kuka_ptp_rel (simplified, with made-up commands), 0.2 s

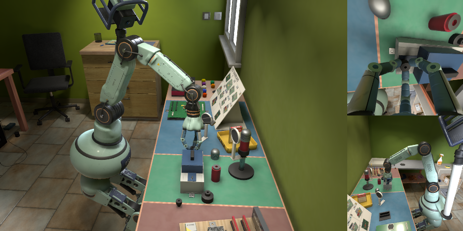R joints 11 7 107 -13 50 102, 426 -138 98, 3 -23 -97, -25 -94 21, 19, tips 0 -17 146, 16 8 147, -14 9 146. Torso joints 127. Base. Camera 557 -1151 820, -19 86 -48, 98 20 -2

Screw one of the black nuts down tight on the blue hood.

PTP_REL {A1 0.31, A2 -1.45, A3 -2.07, A4 0.79, A5 3.56, A6 -7.47}
GRIP(26.3)
SET_thumb({thumb_x 0.0, thumb_y -6.4, thumb_z 0.5})
SET_index({index_x 6.8, index_y 3.2, index_z 0.9})
SET_middle({middle_x -6.0, middle_y 4.8, middle_z 0.8})
